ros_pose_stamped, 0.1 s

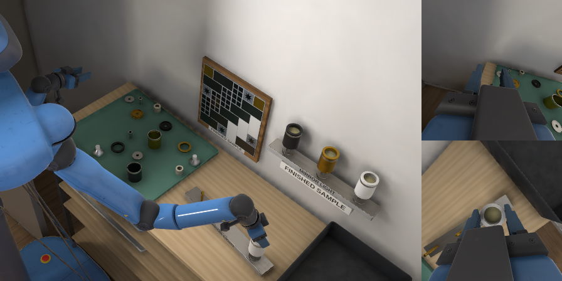R 482 -722 153, 37 -22 -90, -51 -86 0, 56. L 518 272 233, 94 12 -32, 13 -99 0, 42. Base. Camera -368 -1125 1573, 54 42 -73, 68 -73 8
right_pose: {position: {x: 0.4819, y: -0.7216, z: 0.1525}, orientation: {x: 0.941, y: -0.257, z: 0.213, w: 0.059}}
right_gripper: {position: 0.0559}
left_pose: {position: {x: 0.5182, y: 0.2716, z: 0.2330}, orientation: {x: -0.810, y: -0.052, z: -0.583, w: 0.035}}
left_gripper: {position: 0.0416}
base: {forward: 0.0000, left: 0.0000, turn_left: 0.000}

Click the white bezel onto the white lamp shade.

right_pose: {position: {x: 0.4819, y: -0.7215, z: 0.1514}, orientation: {x: 0.941, y: -0.257, z: 0.214, w: 0.060}}
right_gripper: {position: 0.0438}
left_pose: {position: {x: 0.5178, y: 0.2720, z: 0.2327}, orientation: {x: -0.810, y: -0.052, z: -0.583, w: 0.035}}
base: {forward: 0.0000, left: 0.0001, turn_left: 0.000}
